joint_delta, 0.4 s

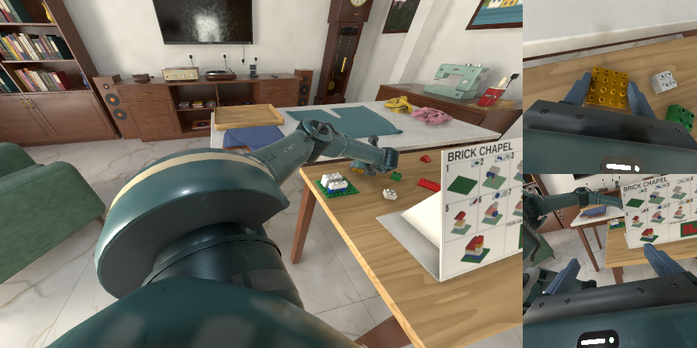R joints 21 37 12 113 -63 89 -45, 396 -204 978, 10 98 -19, 99 -10 3, 110. L joints 86 37 -112 48 -131 57 89, 685 498 776, 45 62 -64, 80 -60 -1, 63. Torso joints 261. Base. Head 69 37. Camera 61 81 1203, 29 74 -61, 93 -36 0

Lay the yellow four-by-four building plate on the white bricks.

L524516506527506517483488 B500500500
